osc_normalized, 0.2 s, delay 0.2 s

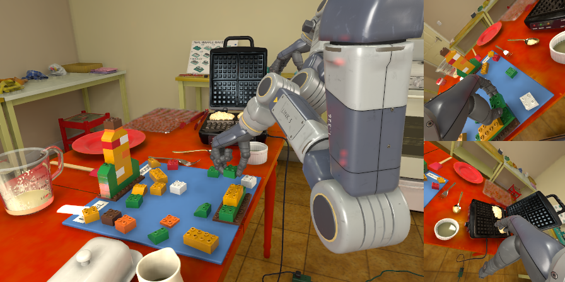R 417 -344 240, 0 0 -100, 100 0 0, 96, tips 15 -12 123, 21 106 124, 4 106 125, -13 107 122, -28 104 102. L 385 24 78, 0 0 -100, -99 -13 0, 25, tips 15 -27 124, 23 -67 125, 8 -67 125, -10 -41 58, -21 -40 53. Base. Camera -2 584 414, 58 -73 -35, -79 -62 -2

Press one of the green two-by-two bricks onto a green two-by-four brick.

[0.003, -0.001, -0.002, 0.000, 0.000, 0.000, -1.00, 0.000, 0.000, 0.000, 0.000, 0.000, 0.000, 0.000, 0.000, 0.000, 0.000, 0.000, 0.000, 0.000, 0.000, 0.000, -0.019, -0.004, -0.026, -0.002, 0.005, 0.062, 0.79, 0.000, 0.000, 0.000, 0.000, 0.000, 0.000, 0.000, 0.000, 0.000, 0.000, 0.000, 0.000, 0.000, 0.000, 0.000, 0.000, 0.000, 0.000]
